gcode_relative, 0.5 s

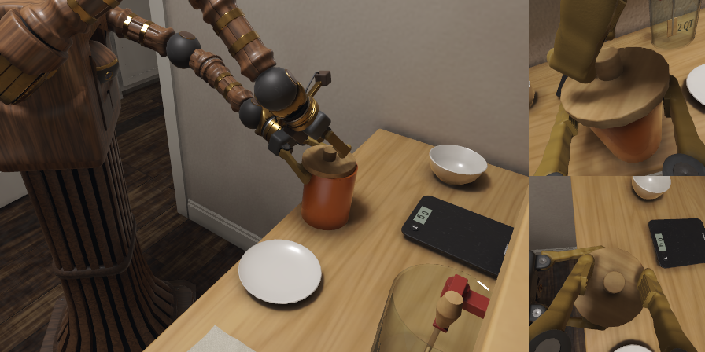R 626 -287 192, 64 29 -71, 41 -91 0, 55. L 615 -273 124, 61 -75 -25, -78 -63 -1, 99. Camera 371 -971 617, 14 80 -58, 99 -15 2

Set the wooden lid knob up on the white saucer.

T1 G91 G1 X1.0 Y0.4 Z-9.5
T2 G91 G1 X0.0 Y0.0 Z0.0 A0.0 B0.0 C0.0 S90.0
